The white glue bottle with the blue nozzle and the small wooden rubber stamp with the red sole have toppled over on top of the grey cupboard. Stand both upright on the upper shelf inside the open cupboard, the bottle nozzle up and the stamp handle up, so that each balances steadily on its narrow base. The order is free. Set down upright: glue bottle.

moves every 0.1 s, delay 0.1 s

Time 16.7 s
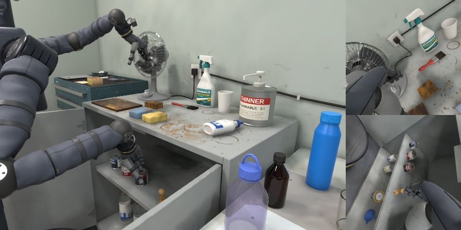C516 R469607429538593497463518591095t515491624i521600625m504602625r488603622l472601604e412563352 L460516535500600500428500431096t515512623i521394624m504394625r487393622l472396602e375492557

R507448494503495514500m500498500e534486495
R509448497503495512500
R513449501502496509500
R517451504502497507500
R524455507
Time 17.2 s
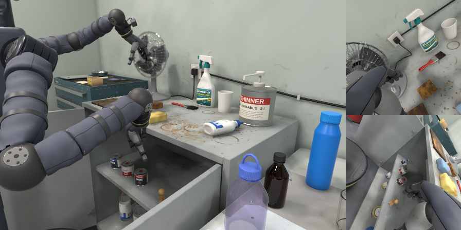C516 R474580427517598504452504588090t515494625i521599625m504599625r488600622l472600605e432555351 L460516535500600500428500431096t515512623i521394624m504394625r487393622l472396602e375492557

R529459509
R535465511
R540472513
R544478515500500500500
R544483515e535449508
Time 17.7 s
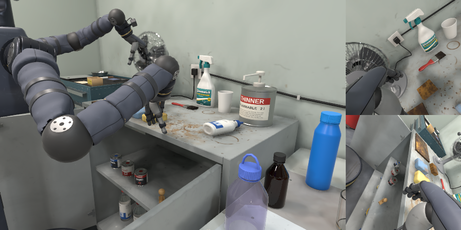C516 R492561433515599505451503587090t515494625i521599625m504599625r488600622l472600605e455537356 L460516535500600500428500431096t515512623i521394624m504394625r487393622l472396602e375492557

R536489512e526447505
R527494508e517463506
R523496507e514491513
R522496507
R528497510
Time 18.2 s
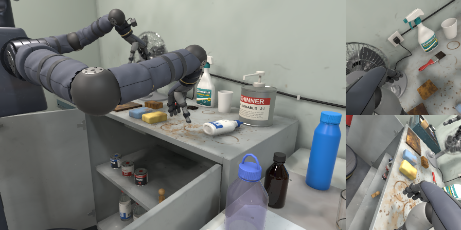C516 R509556438515599505452503587090t515494625i521599625m504599625r488600622l472600605e465524362 L460516535500600500428500431096t515512623i521394624m504394625r487393622l472396602e375492557

R537497513
R543497515
R546498517
R546499516
R540499514
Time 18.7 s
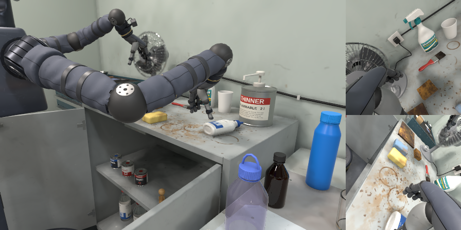C516 R531555445514599506451502587090t515494625i521599625m504599625r488600622l472600605e478531388 L460516535500600500428500431096t515512623i521394624m504394625r487393622l472396602e375492557

R531500511
R522500507
R514500504
R506500502
hold
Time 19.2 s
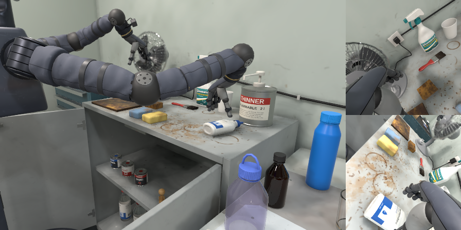C516 R544555450515599505451502587090t515494625i521599625m504599625r488600622l472600605e482526401 L460516535500600500428500431096t515512623i521394624m504394625r487393622l472396602e375492557

R500500500500500500500
hold
hold
R501506500
R502514500
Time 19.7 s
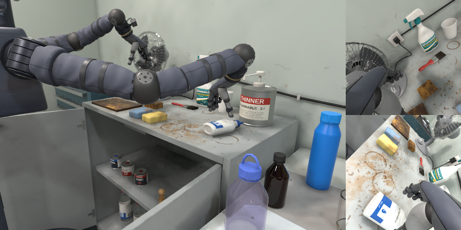C516 R544555450515599505451503587090t515494625i521599625m504599625r488600622l472600605e482526402 L460516535500600500428500431096t515512623i521394624m504394625r487393622l472396602e375492557

R503520501
R503523501
R503522501500500499500
R503519501t500503500i500496500m500496500r500496500
R502513501t500504500l500499501
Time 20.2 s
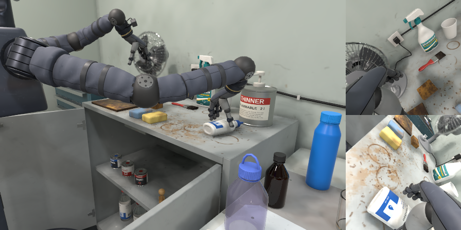C516 R546566450515599505451503587090t515494625i521599625m504599625r488600622l472600605e481529403 L460516535500600500428500431096t515512623i521394624m504394625r487393622l472396602e375492557

R501508501
R500504500t500502500i500498500m500498500l500497502
Rt500508501i500495501m500497501
Rt500500499i500501500m500500501
Rt500501499i500497500m500496500r500496500l500498501
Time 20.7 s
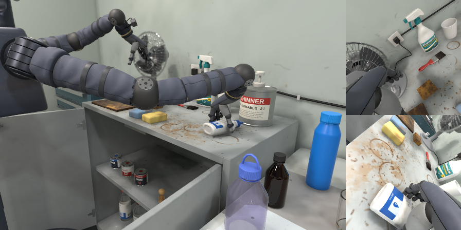C516 R546570451515599505451503587076t515502625i521592626m504594625r488596622l472596606e481530404 L460516535500600500428500431096t515512623i521394624m504394625r487393622l472396602e375492557

Rt500501499m500495499r500495500
Rt500505500i500496500m500495500r500495500
Rt500506500i500496500m500495500r500495500l500496502
Rt500505500i500496500m500495500r500495500l500496502
Rt500505500i500496500m500495500r500495500l500496501
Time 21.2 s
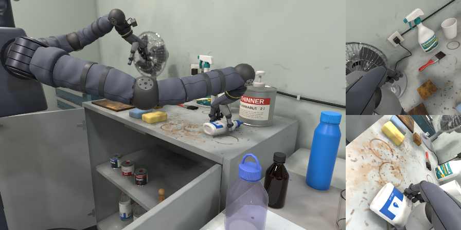C516 R546570451515599505451503587067t515506624i521589626m504587625r488589622l472593608e481530404 L460516535500600500428500431096t515512623i521394624m504394625r487393622l472396602e375492557

Rt500505500i500496500m500495500r500495500l501496501
Rt500500501i500496500m500500501r500495500l500496500
Ri500496500m500501500r500495500l500499499
Rt500505500i500499500m500499500l499497499
Rt501515499i500496500m500496499r500499500
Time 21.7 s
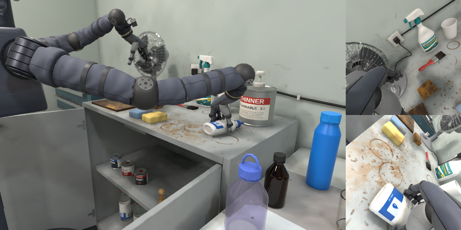C516 R546569451515599505451503587063t515506625i521584626m504585626r488582622l473583611e481530404 L460516535500600500428500431096t515512623i521394624m504394625r487393622l472396602e375492557

Rt501524497i500492499m500494499r500498500
R500499500t501524497i500490499m500494499
R500492500t500523497i500488499m500492499l500499500
R500484501i500487499
R499472500
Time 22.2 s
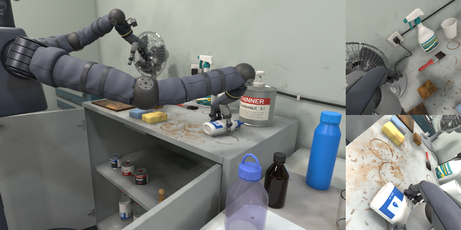C516 R547568451515599505451503587058t516511625i521584625m504584625r488583622l472581610e482529404 L460516535500600500428500431096t515512623i521394624m504394625r487393622l472396602e375492557

R499465500
R499474500
R499490500
hold
hold
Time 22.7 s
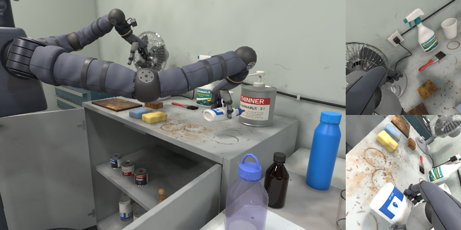C516 R546557451515599505451503587058t516511625i521584625m504584625r488583622l472580610e483525404 L460516535500600500428500431096t515512623i521394624m504394625r487393622l472396602e375492557

R492498490
R482496479
R474495467e486512450
R469495460e481505441
R466496457t499522497i500488499
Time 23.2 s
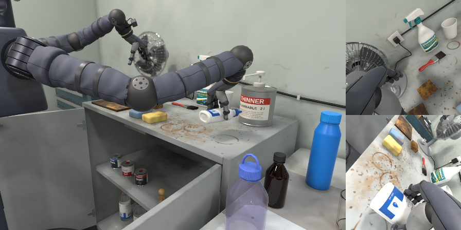C516 R539556440516599505451503587058t516511625i521584625m504584625r488583622l472580610e477529384 L460516535500600500428500431096t515512623i521394624m504394625r487393622l472396602e375492557

R467497459
R474498469500501500500e474478449
R481500478500502498500e479464458
R485500484501502497500e478445463
R485500486501502497500e480424474
